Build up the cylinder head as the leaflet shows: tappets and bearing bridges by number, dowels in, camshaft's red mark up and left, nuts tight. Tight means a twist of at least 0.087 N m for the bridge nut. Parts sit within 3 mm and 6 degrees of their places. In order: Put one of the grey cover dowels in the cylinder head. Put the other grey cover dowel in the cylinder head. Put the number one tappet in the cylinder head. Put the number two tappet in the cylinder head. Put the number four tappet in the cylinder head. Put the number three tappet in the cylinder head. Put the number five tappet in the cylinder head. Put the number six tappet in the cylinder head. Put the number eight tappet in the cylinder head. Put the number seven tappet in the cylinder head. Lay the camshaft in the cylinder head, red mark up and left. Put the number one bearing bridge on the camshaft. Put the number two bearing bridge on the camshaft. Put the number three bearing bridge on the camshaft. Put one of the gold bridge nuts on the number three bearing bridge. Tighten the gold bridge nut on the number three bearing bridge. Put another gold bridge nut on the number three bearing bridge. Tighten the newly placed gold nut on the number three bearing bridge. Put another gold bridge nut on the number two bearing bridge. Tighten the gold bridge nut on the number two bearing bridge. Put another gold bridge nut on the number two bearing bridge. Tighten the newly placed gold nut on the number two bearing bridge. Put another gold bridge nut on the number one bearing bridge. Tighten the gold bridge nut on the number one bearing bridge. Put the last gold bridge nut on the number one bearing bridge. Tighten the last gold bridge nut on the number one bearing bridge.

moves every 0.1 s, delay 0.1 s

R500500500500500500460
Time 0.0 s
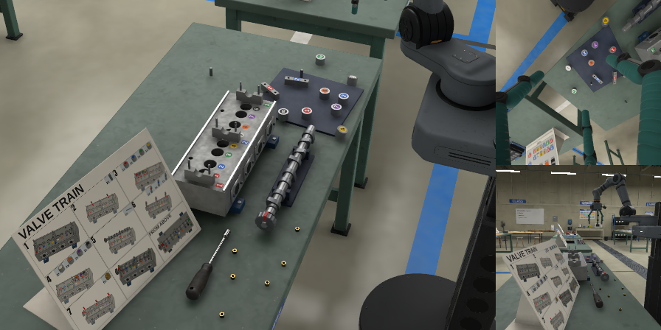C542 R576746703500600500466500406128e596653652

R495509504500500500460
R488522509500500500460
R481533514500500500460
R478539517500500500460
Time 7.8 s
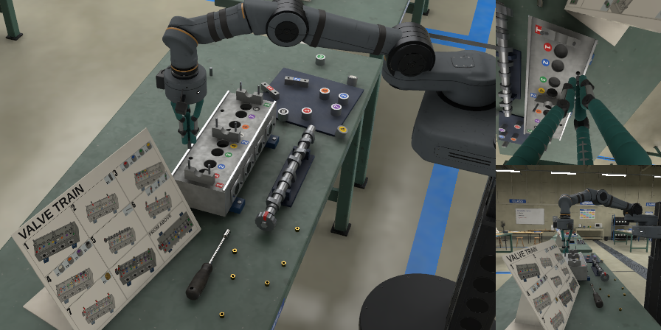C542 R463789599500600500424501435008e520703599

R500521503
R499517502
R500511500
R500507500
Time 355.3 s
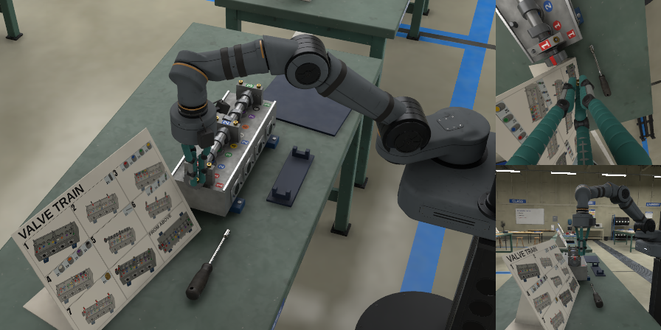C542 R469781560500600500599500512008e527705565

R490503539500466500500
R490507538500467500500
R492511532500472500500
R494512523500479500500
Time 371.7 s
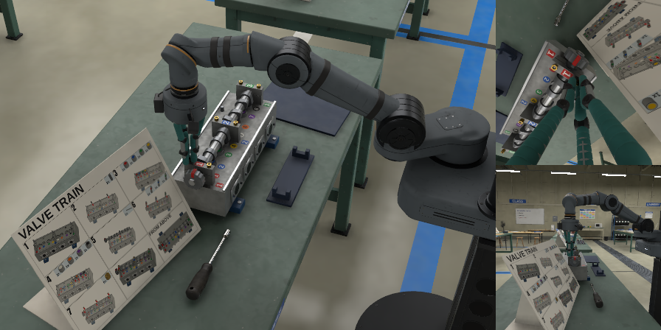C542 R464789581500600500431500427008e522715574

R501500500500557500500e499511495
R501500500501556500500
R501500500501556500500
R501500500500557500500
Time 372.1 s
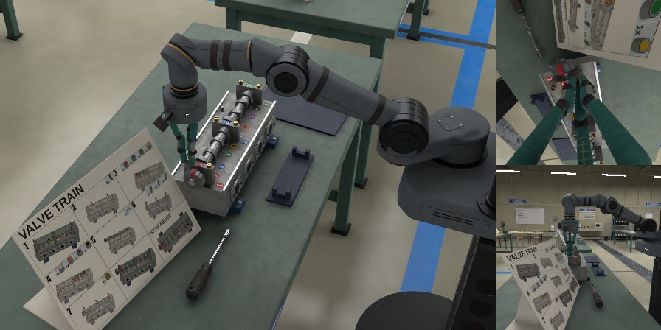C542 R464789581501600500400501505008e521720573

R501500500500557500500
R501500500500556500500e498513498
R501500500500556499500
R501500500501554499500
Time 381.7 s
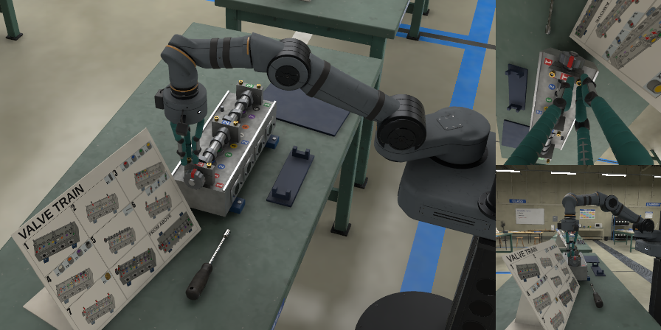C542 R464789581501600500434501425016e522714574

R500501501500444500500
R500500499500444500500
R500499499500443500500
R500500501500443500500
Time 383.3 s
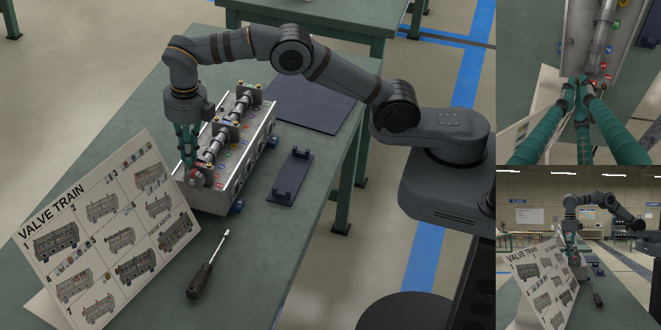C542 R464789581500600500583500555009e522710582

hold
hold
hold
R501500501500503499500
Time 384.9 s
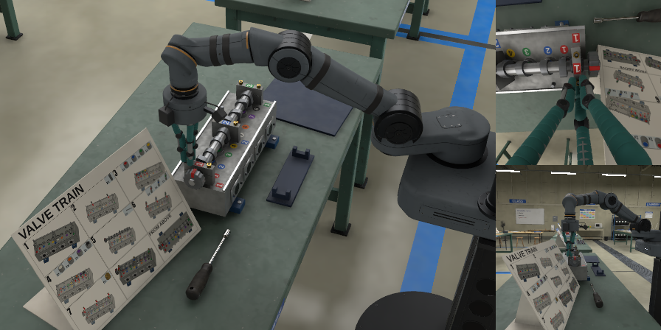C542 R464789581500600500512500401008e522712576

R501499501500556499500
R501500501500556499500e499511495
R501499501501556500500
R501499501501556500500
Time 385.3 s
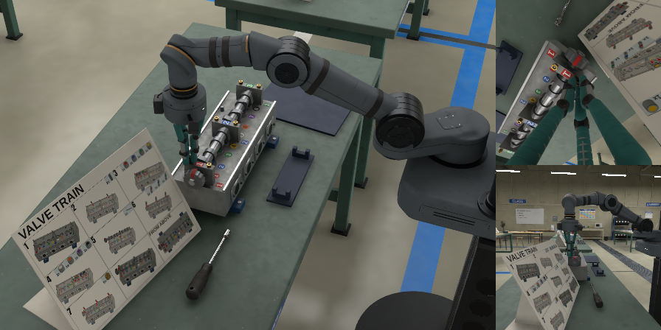C542 R464789581501600499433500426008e522716574

R501499501501557500500
R501499501501556500500
R501499501501556500500
R501499501501556500500e500512496
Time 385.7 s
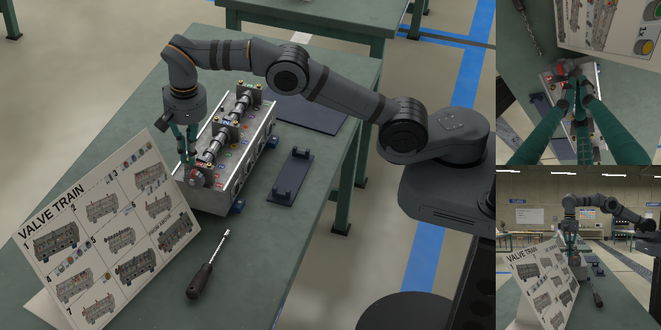C542 R464789581501600500400501503008e521719573

R501499501501556500500
R501499501501556500500
R501499501500556500500
R502499501500554500500
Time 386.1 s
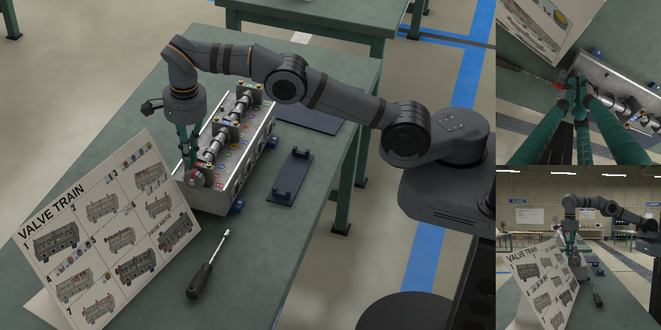C542 R464789581501600500437500578008e521724572

R502499501500544500500e499512499
R502499501501531499500
R501499501501517499500
hold
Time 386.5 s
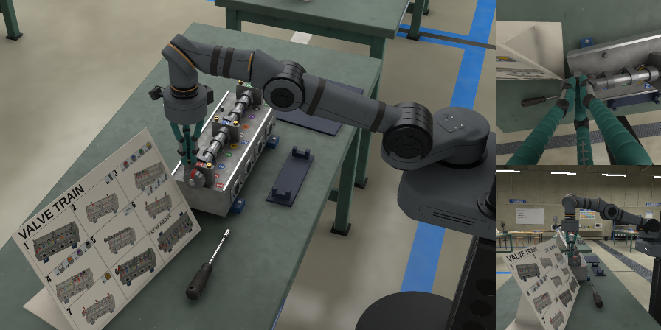C542 R463789581501600500488500599009e520728572

hold
R502500501500501500510
hold
hold
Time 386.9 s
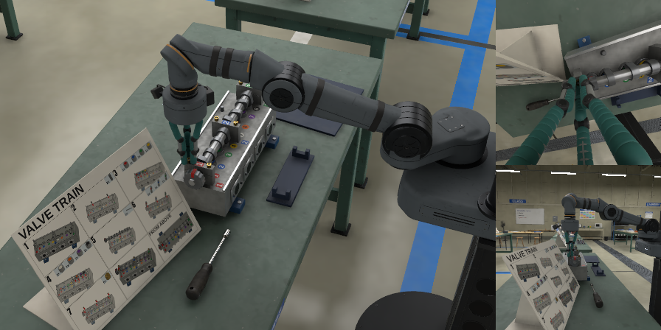C542 R463789581501600500491500600010e520728572

hold
R499498499
R500487499
R502474499
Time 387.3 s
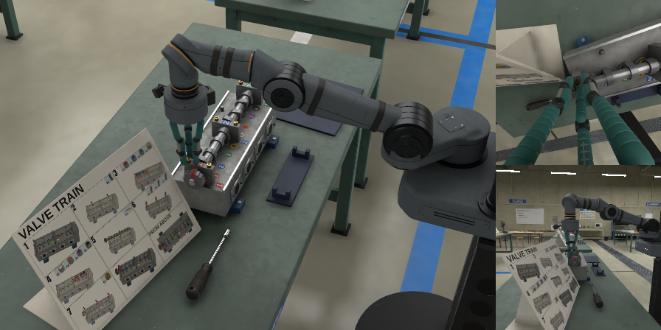C542 R464789581501600500492500600020e520728572

R507465498
R511463496500500500520
R513464494
R512470495
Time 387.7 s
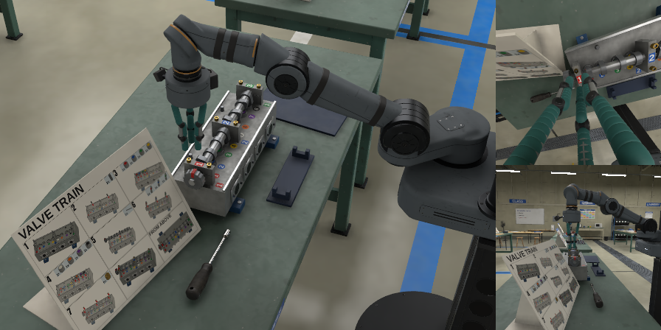C542 R467773580500600500492500600023e523715572

R507483498
hold
hold
hold
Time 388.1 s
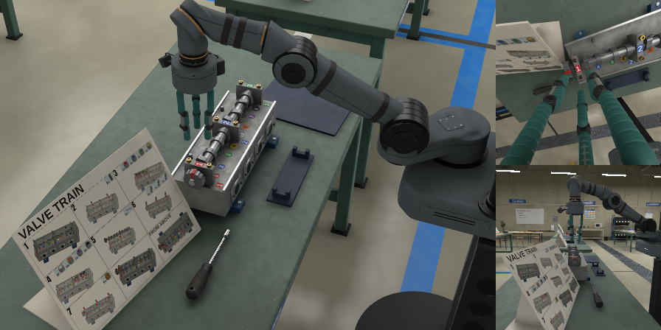C542 R470766579500600500492500600040e524712572

hold
hold
hold
hold
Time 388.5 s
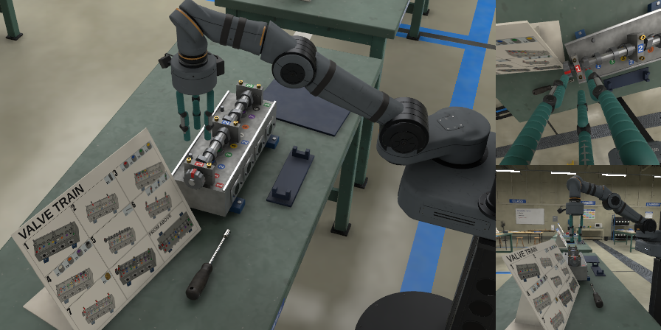C542 R470766579501600500492500600040e524712572

hold
hold
hold
hold
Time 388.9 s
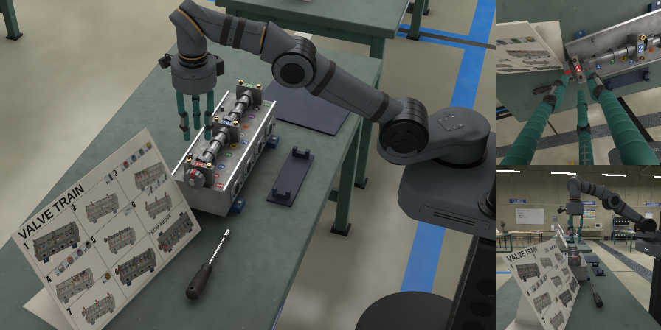C542 R470766579501600500492500600040e524712572

done
